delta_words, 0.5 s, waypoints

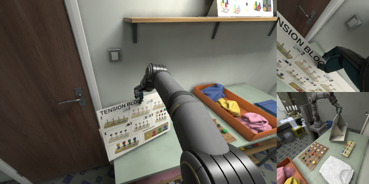R 6 366 459, 2 100 -4, -48 5 88, 0, tips 13 33 104, 21 43 106, 6 44 105. Base. Camera 1482, 0 56 83, 100 0 0

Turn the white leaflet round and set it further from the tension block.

R left 37 up 1 near 13 ccw 26t504522490i496489495m499491495
